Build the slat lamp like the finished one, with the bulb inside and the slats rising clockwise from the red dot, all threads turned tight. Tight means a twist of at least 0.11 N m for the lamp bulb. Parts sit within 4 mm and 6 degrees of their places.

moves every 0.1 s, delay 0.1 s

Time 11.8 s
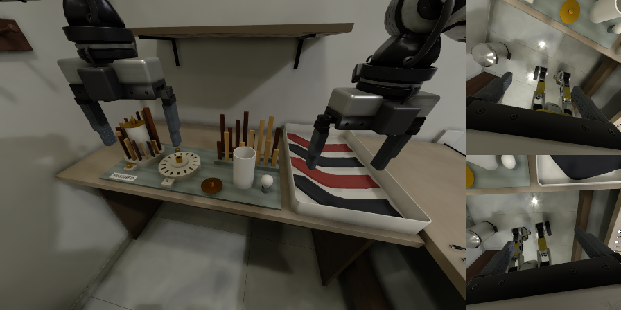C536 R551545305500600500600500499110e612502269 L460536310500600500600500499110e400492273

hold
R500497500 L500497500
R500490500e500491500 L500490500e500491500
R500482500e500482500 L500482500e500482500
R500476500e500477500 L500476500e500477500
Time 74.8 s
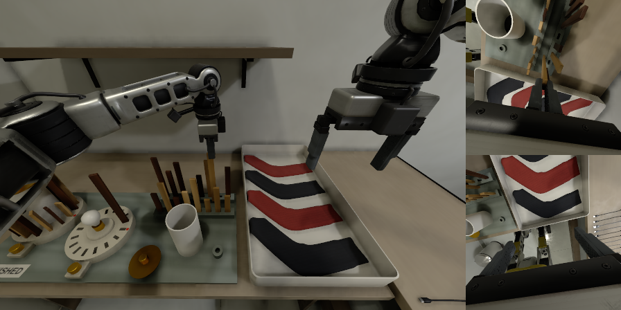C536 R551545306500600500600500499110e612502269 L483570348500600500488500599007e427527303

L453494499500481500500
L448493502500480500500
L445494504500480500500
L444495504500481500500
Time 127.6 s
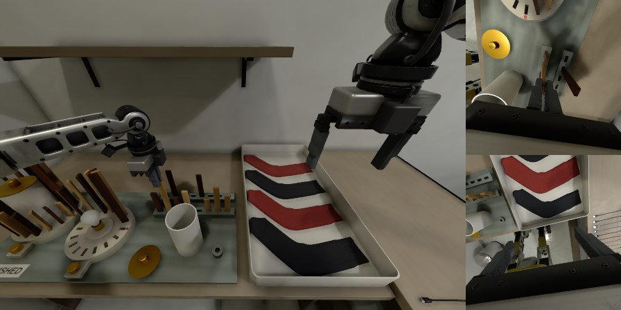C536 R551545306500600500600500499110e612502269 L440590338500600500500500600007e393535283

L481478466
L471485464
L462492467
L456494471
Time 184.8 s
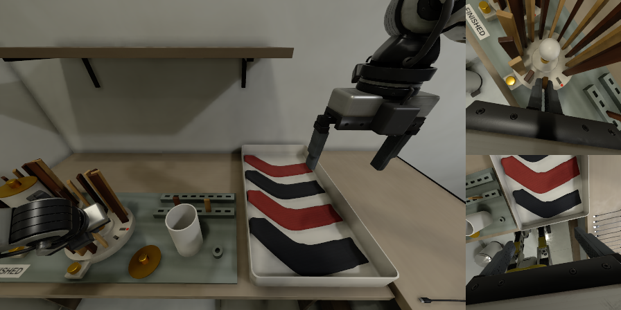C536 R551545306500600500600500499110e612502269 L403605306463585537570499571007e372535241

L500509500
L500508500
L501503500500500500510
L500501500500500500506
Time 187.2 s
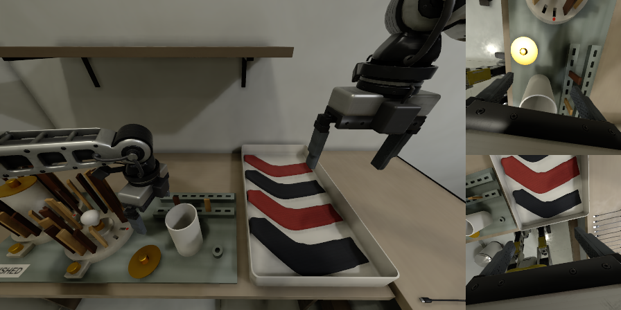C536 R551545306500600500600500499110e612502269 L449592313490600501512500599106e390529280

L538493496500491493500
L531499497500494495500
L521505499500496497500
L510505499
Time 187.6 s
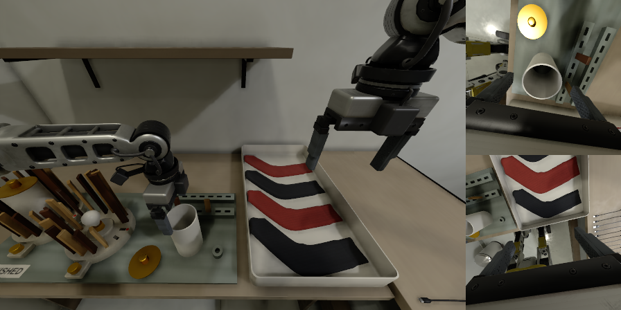C536 R551545306500600500600500499110e612502269 L464591312499600500500500600106e396529286

L503502500
hold
hold
L499511500
L499521500
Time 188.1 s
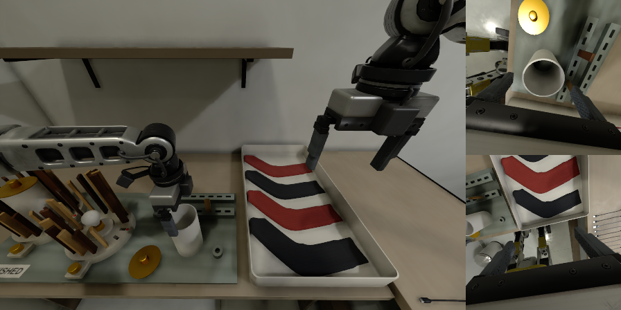C536 R551545306500600500600500499110e612502269 L465592312500600500499500600106e398529288

L499523500
L499519500
L500512500
hold
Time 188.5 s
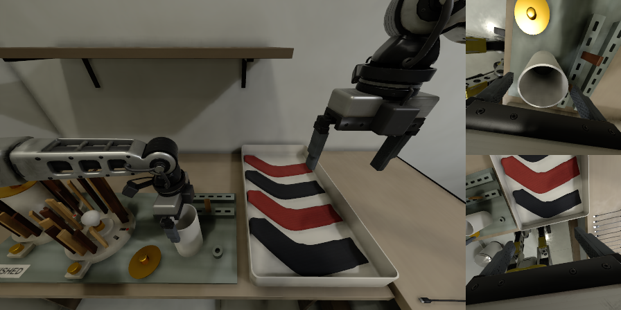C536 R551545306500600500600500499110e612502269 L465601312500600500499500600106e398533288

hold
L500499499500500500474
hold
L500500500
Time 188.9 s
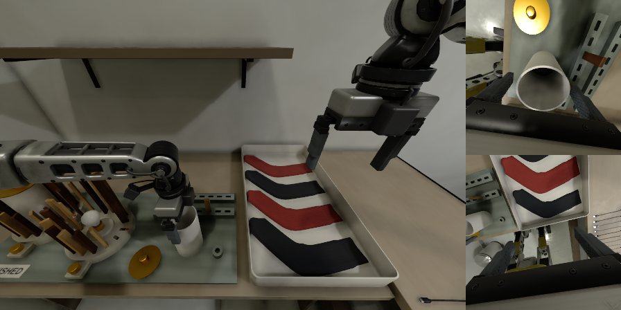C536 R551545306500600500600500499110e612502269 L465602312500600500500500600101e398534288

hold
L499498500
L496489500
L490478499
L477470497
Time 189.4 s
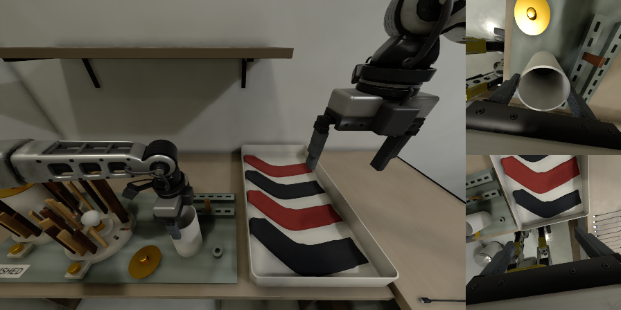C536 R551545305500600500600500499110e612502269 L464600312500600500500500600083e397533288

L464468496e472483471
L456469495
L453471495
L453472496
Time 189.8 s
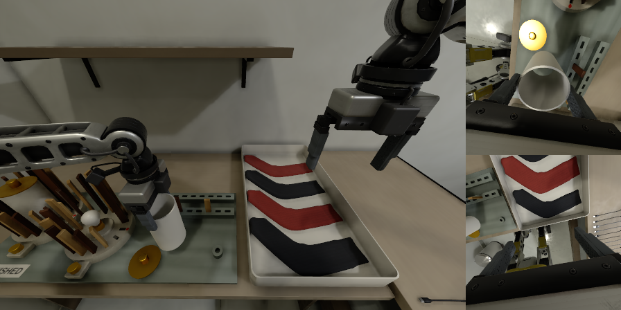C536 R551545306500600500600500499110e612502269 L451587310500600500500500600083e387527276

L453473496
L452474496
L451474497
L451474499
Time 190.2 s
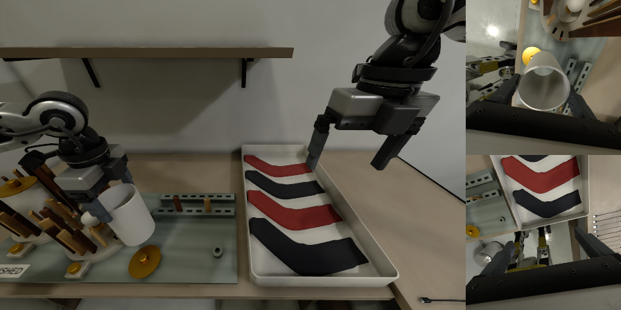C536 R551545306500600500600500499110e612502269 L431575308500600500500500600083e377527260

L452475501
L451477505
L451482510
L453491519
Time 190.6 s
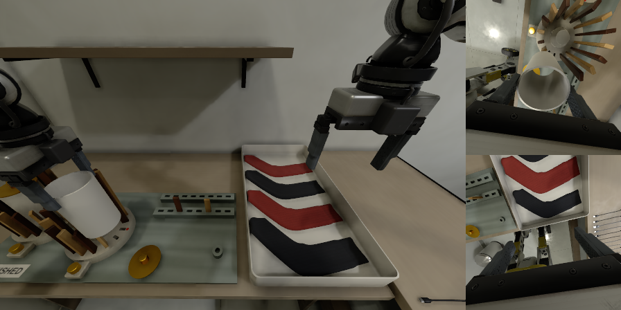C536 R551545306500600500600500499110e612502269 L410565309500600500500500600083e374528249

L457501525
L469513523
L482524517
L493532510
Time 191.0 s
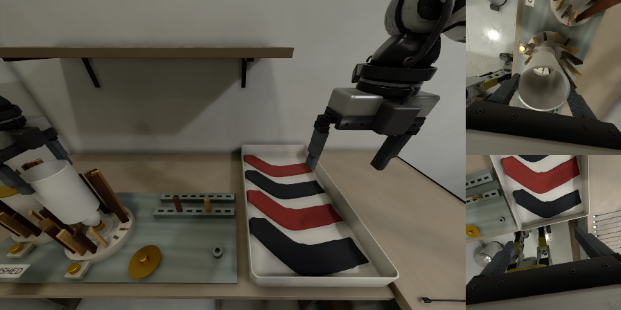C536 R551545305500600500600500499110e612502269 L392565317501600499499501600083e374528250

L498537504e500503498
L500539500
L501537500
L501531499
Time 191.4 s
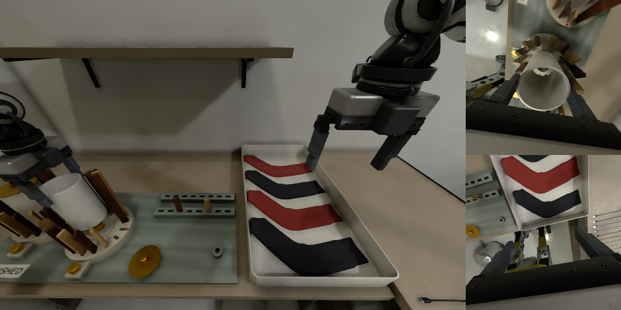C536 R551545306500600500600500499110e612502269 L390580319500600500500500600083e374530249

L500522500
L500511500
hold
L500500500
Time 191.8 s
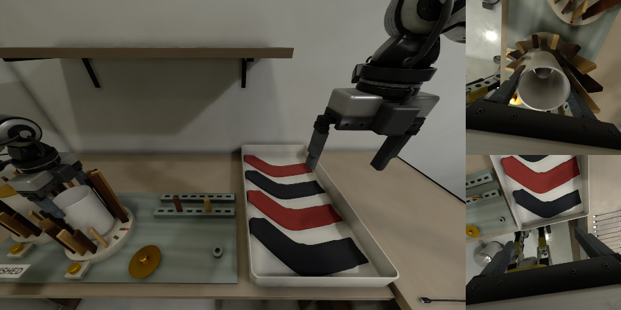C536 R551545306500600500600500499110e612502269 L390590319500600500500500600083e374532249

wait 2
L500502500
L500505500
L500507500
L500507500
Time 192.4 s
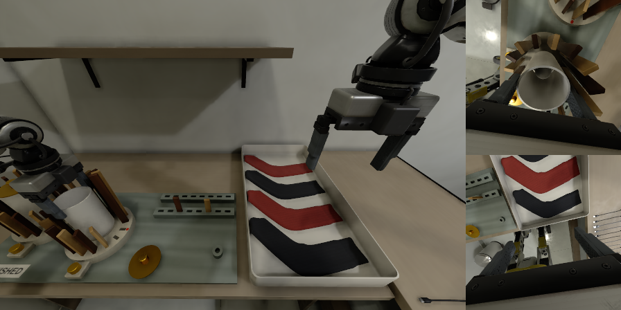C536 R551545306500600500600500499110e612502269 L390591319500600500500500600083e373532249

hold
L500501500
hold
hold
L500501500
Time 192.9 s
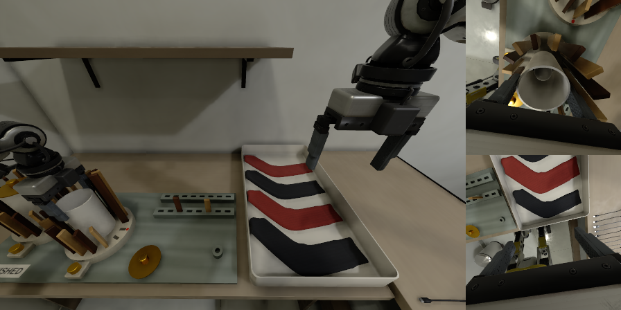C536 R551545306500600500600500499110e612502269 L390593319500600500500500600083e374533249

L500503500
hold
L500501500500500500510
L500501500500500500505
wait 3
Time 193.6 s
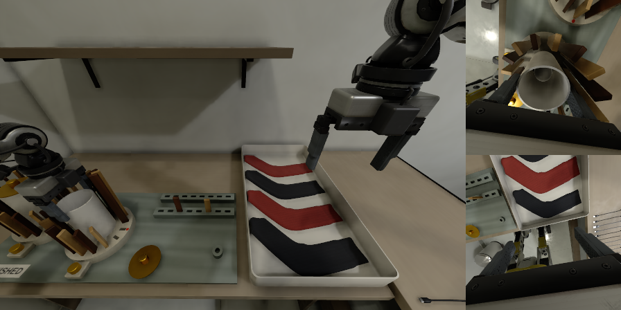C536 R551545306500600500600500499110e612502269 L390594319500600500500500600083e373533249

hold
L500498500
L500486500
L501474498
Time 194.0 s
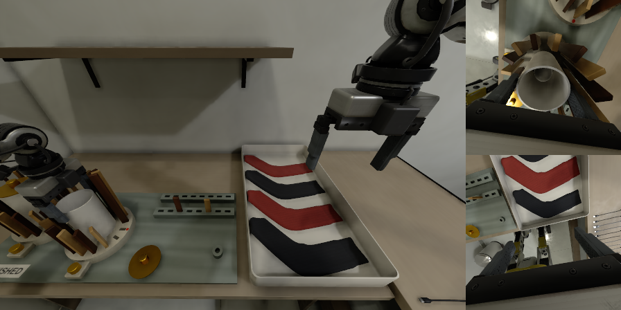C536 R551545306500600500600500499110e612502269 L390594319500600500500500600088e374533249

L503474490500500504500
L507480483500500508460
L518490484500500511460
L531498491500500513460
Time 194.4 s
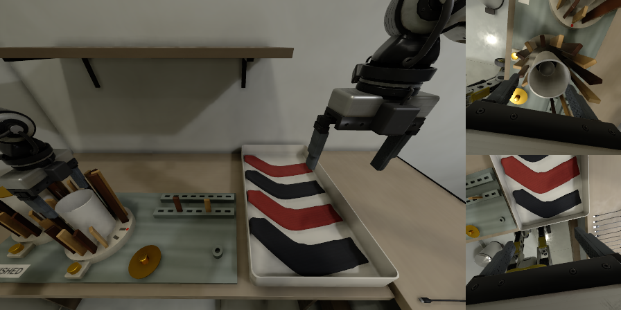C536 R551545306500600500600500499110e612502269 L391584315494600500500500600071e373532247

L543505501500500514474e511493534
L549509509500500513500
L549511515500500513500
L549514518499500512500
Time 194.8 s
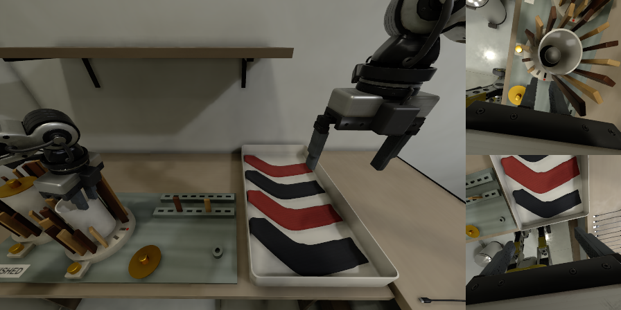C536 R551545306500600500600500499110e612502269 L408585315475597500500499600022e377529259

L548515522500500511500
L547515524500500510500
L545516525500500510500
L545517526500500509500
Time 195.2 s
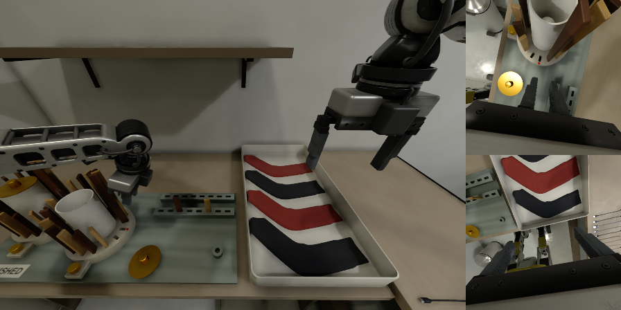C536 R551545306500600500600500499110e612502269 L428591324459591500499500600022e393530283

L543519527500500507500e553508535
L540519525501501505500
L529518518501501503500
L517516511
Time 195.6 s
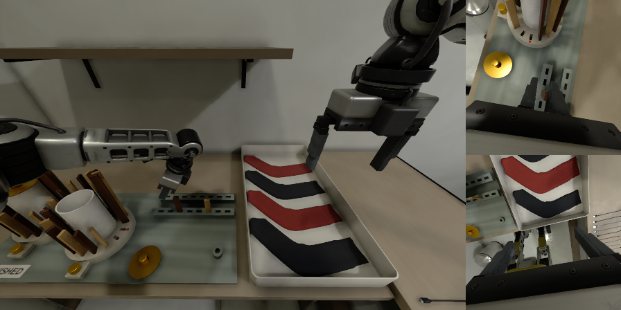C536 R551546306500600500600500499110e612502269 L446599335448586499499501600022e415534299

L507509505
hold
L500500500
hold
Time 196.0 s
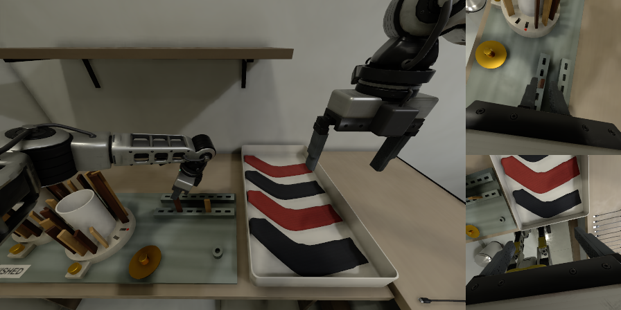C536 R551546306500600500600500499110e612503269 L451604338448585500500500600022e421537301

L500501500
L500507500
L500513500
L500517500
L500517500
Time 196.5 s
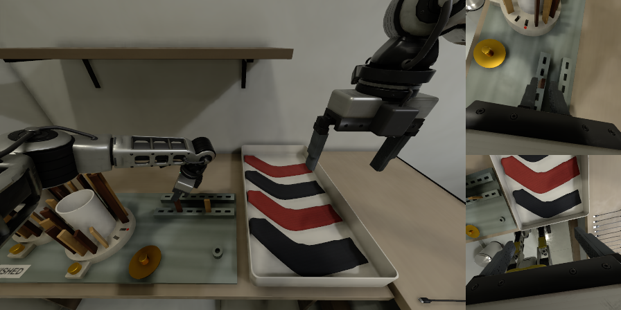C536 R551546306500600500600500499110e612503269 L451607338448585500500500600022e421538301

L500516500
L500512500
L500507500
hold
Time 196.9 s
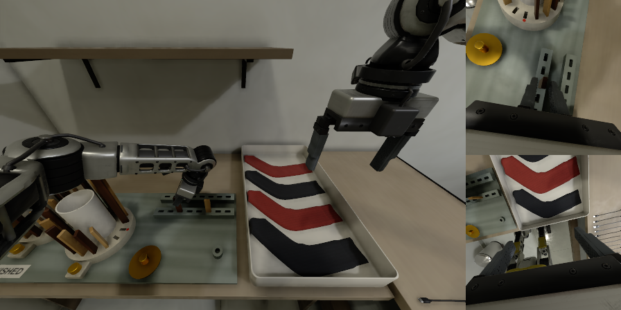C536 R551546306500600500600500499110e612503269 L451613338448585500500500600022e423542301

hold
L500499500500500500478
hold
hold
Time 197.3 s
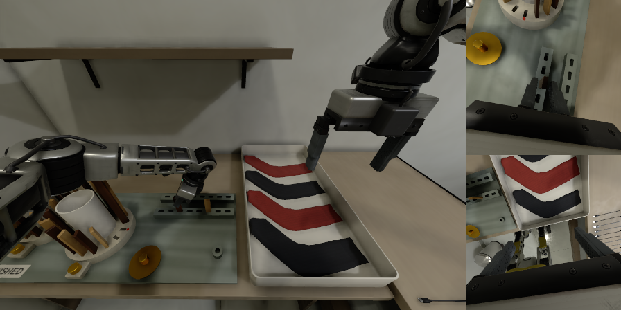C536 R551546306500600500600500499110e612503269 L451614338448585500500500600014e423542301

hold
L500498500
L500488500
L498478499
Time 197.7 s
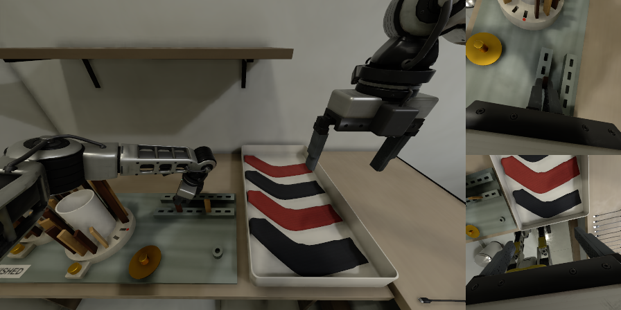C536 R551546306500600500600500499110e612503269 L451613338448585500500500600007e423542301

L486475492500504500500
L473479484500509500500
L463487477500513500500
L459494474499516500500
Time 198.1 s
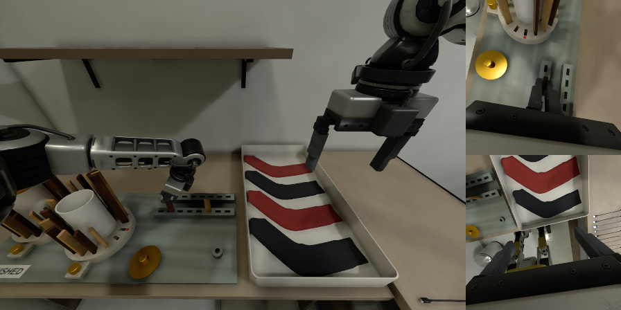C536 R551546306500600500600500499110e612503269 L443603334448585505509499600007e414536298

L457498474499517500500
L456499474500516501500
L458501474500513501500
L460503474500509500500
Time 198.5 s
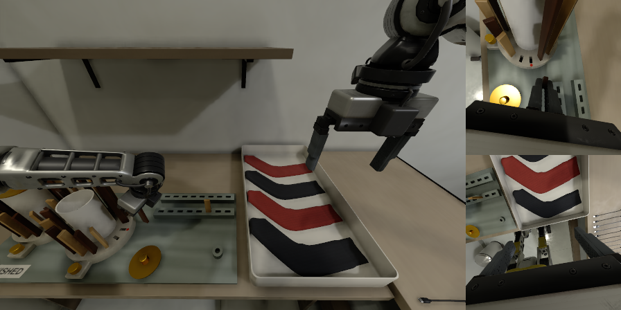C536 R551546306500600500600500499110e612503269 L425602322451585517532500595007e393532284

L465505478
L472505482499501500500
L480504487
L486504491
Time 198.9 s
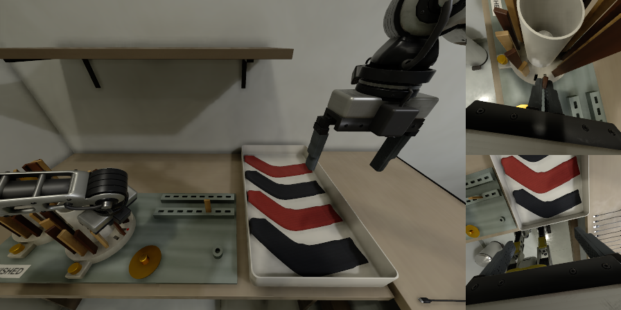C536 R551546306500600500600500499110e612503269 L411604313452586519538500593007e381533268

L492502496
hold
L500500500
hold
hold
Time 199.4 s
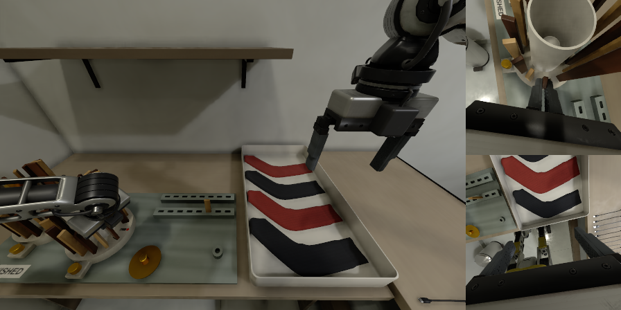C536 R551546306500600500600500499110e612503269 L408605311452585519538500593007e378533263

L497501501
L495502503
L496503502
L499504501
L500506500
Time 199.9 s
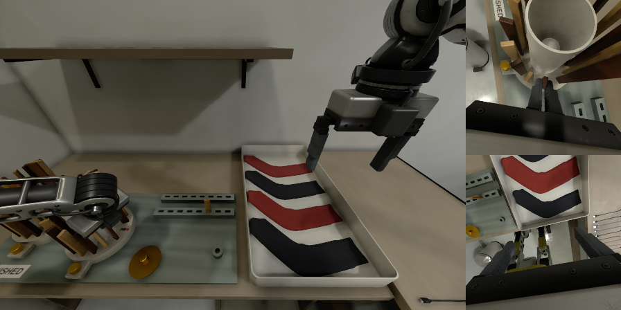C536 R551546306500600500600500499110e612503269 L407606312452585519538500593007e378534263

L500508500
hold
hold
hold
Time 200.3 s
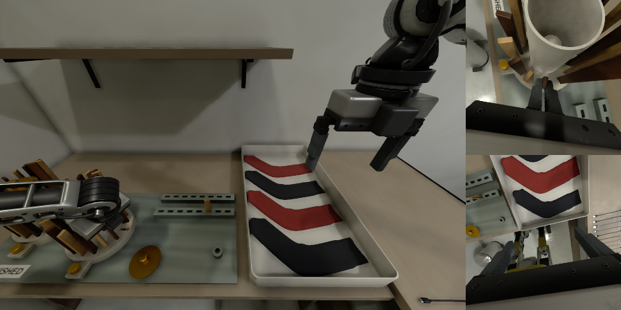C536 R551546306500600500600500499110e612503269 L407608312452585519538500593007e379534263

L500505500
L500509500
L500508500
L500504500501500500510
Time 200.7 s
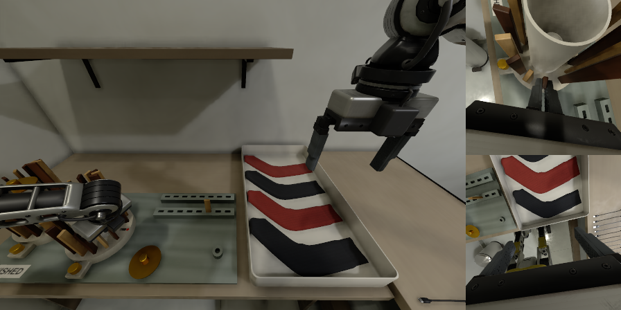C536 R551546306500600500600500499110e612503269 L407611312452585519538500593007e379535264

L500501500500500500506
L500500500500500500500
hold
L501498499
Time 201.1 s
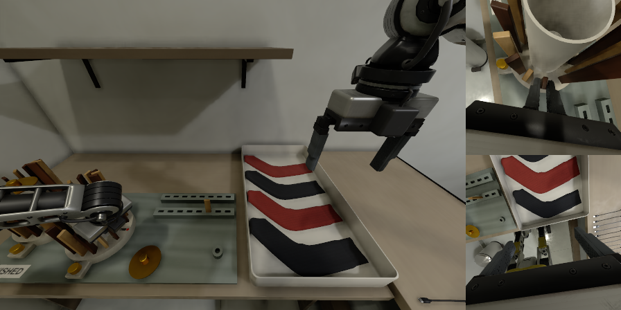C536 R551546306500600500600500499110e612503269 L407611312452585520538500593013e379535264

L507488497
L515479496e502492506
L529478502500498500500e514489523
L541482509500496501509
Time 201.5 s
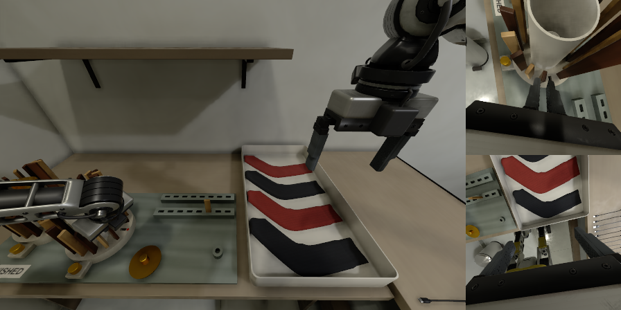C536 R551546306500600500600500499110e612503269 L411605311452585520537500593013e379534265

L549489516500493502500
L551496520500491502500
L552500521501490501500
L552501521501490501500e553503540
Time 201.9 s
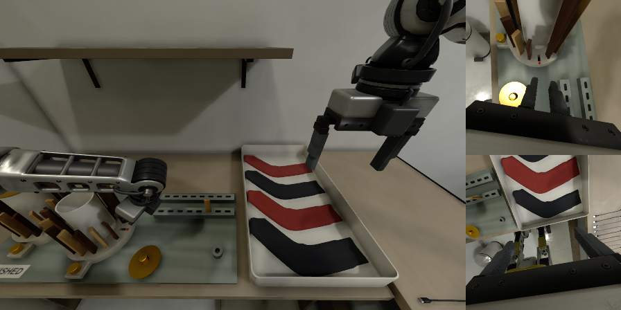C536 R551545306500600500600500499110e612502269 L432601319448584514527500596022e394532284

L552501521500490501500e557496535
L552501522500490502500e562490530
L551501522501490502500e561495523
L551501522501490501500e561503517
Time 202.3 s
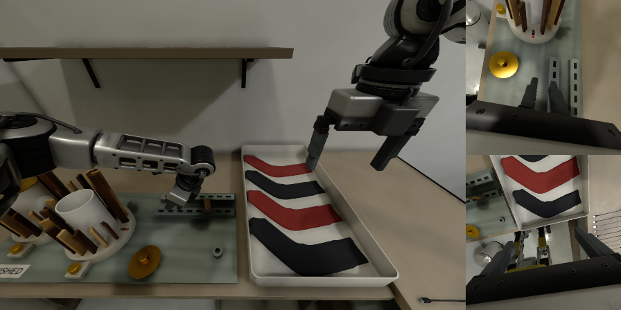C536 R551545305500600500600500499110e612502269 L454601328444582506512500599022e418531300

L550504521500492501500
L546506520500494501500
L534509515
L520511509501499500500
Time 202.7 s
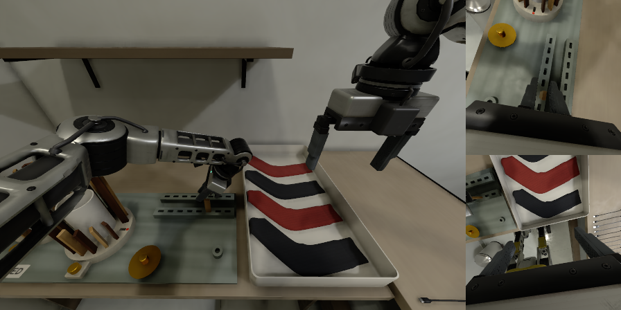C536 R551545305500600500600500499110e612502269 L474603337442581499500501600022e443534305

L508508505
hold
hold
hold
L499507500
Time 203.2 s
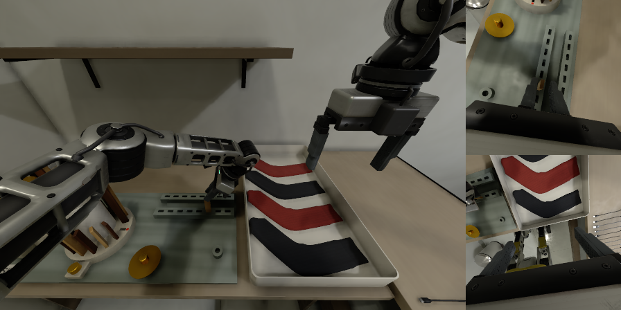C536 R551545306500600500600500499110e612502269 L478606338442581500500500600022e450537305

L499514500
L500518500
L500517501
L500515500
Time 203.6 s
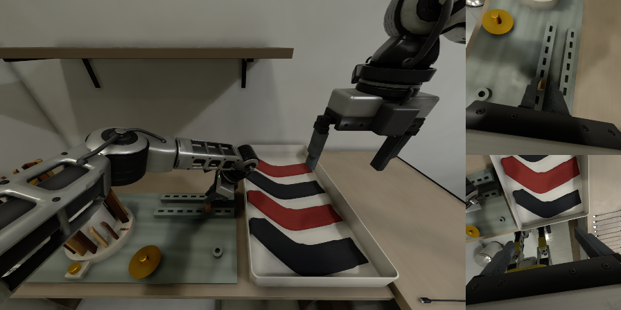C536 R551545306500600500600500499110e612502269 L477611338442581500500500600022e451540305

L500512500
L500507500
hold
hold
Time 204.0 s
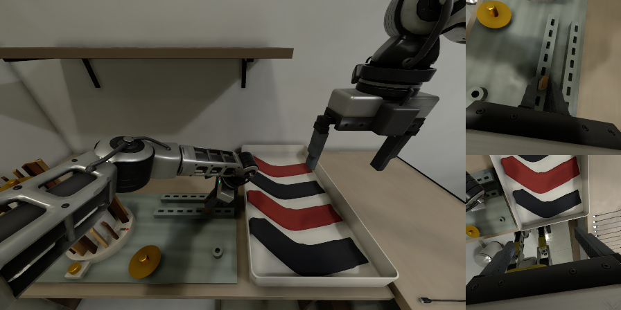C536 R551545306500600500600500499110e612502269 L477616338442581500500500600022e452543305

L499500500500500500478
hold
L500500500
hold
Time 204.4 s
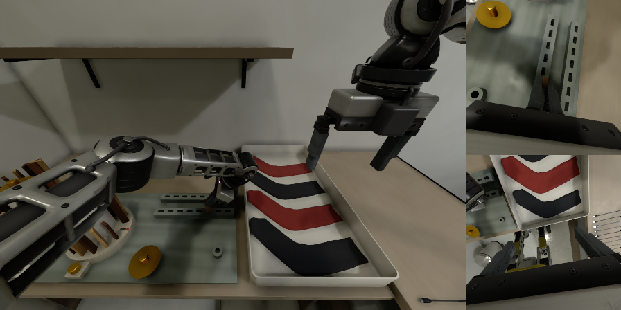C536 R551545306500600500600500499110e612502269 L477616338442581500500500600007e452543305

L500492500
L500480500
L489474497
L471477491
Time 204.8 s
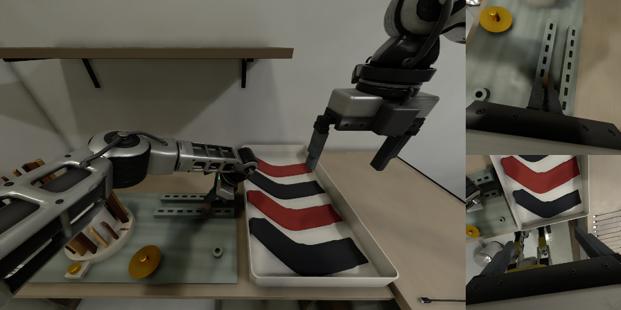C536 R551545306500600500600500499110e612502269 L477610338442581500500500600007e451541305

L455484486
L448491483
L446496482
L446498483
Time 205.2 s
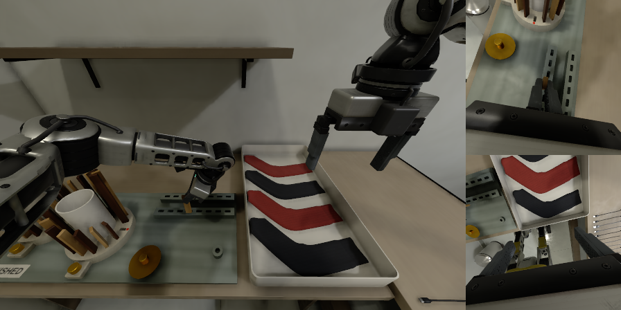C536 R551545306500600500600500499110e612502269 L458604332442581501500499600007e432533304

L446499483
L446499483
L445501484
L445503486
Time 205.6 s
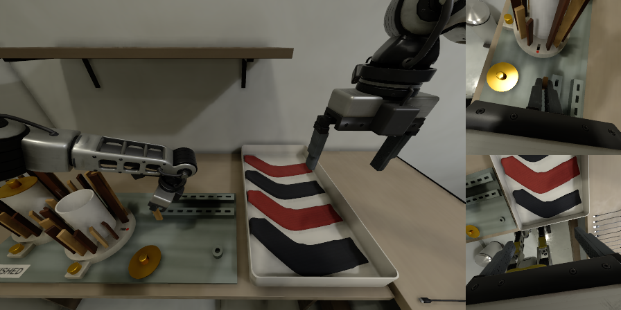C536 R551545306500600500600500499110e612502269 L435604325442581500500500600007e411530297

L450505488
L458506492
L467505495
L476504497
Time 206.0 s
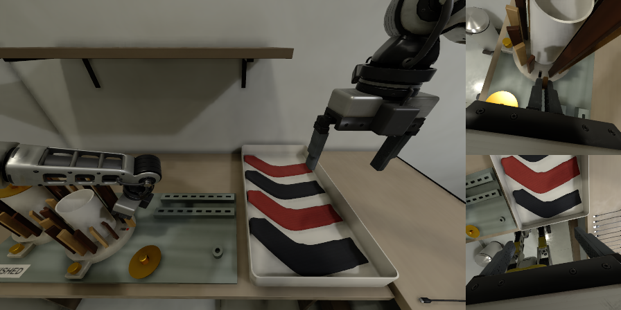C536 R551545306500600500600500499110e612502269 L415606320442581500500500600007e394529285

L486503498
L494501499
hold
hold
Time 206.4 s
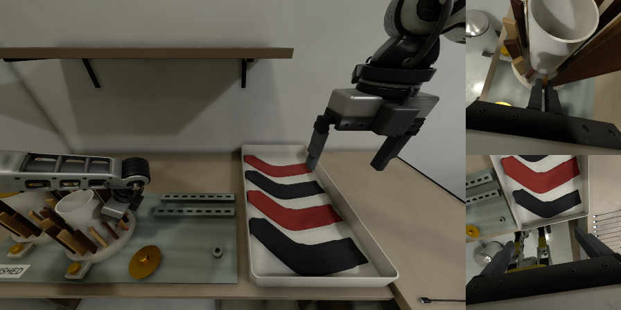C536 R551545306500600500600500499110e612502269 L410607319442581500500500600007e390530281

hold
L497501500
L494502500
L495503500
L498504500
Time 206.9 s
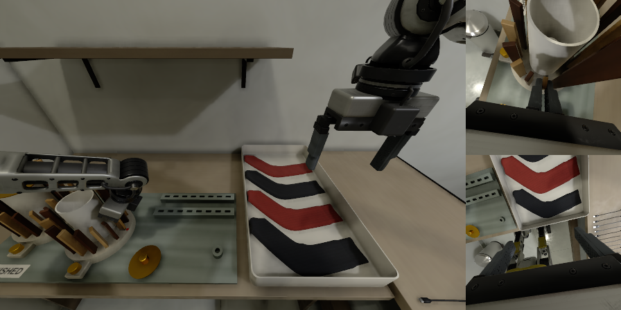C536 R551545306500600500600500499110e612502269 L408608319442581500500500600007e390530280

L500506500
L500508500
hold
hold
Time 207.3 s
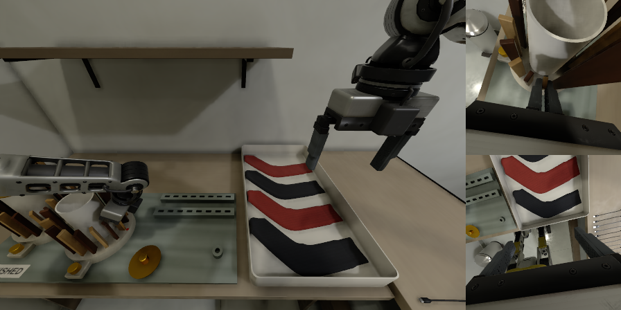C536 R551545306500600500600500499110e612502269 L408610319442581500500500600007e390531280

hold
L501505500
L500510500
L500508500
L500503500500500499510
